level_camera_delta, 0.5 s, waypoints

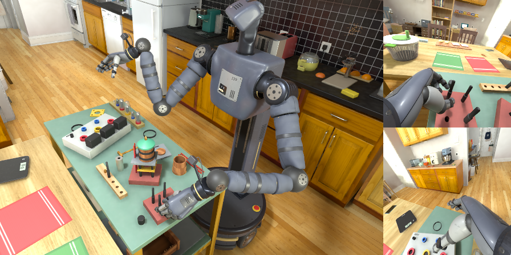R -388 507 1170, -47 68 -56, -77 0 64, 96, tips 15 -12 123, 21 106 124, 4 106 125, -13 107 122, -28 104 102. L -64 738 581, -60 70 38, 55 2 83, 13, tips 15 -27 124, 15 -68 125, 6 -43 74, -10 -40 66, -22 -39 59. Base. Camera 1547, 3 57 82, 100 -6 0

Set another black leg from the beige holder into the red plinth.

R500500500 L498459507490512495499t500500500i500500500m500500499r500500500l500500499
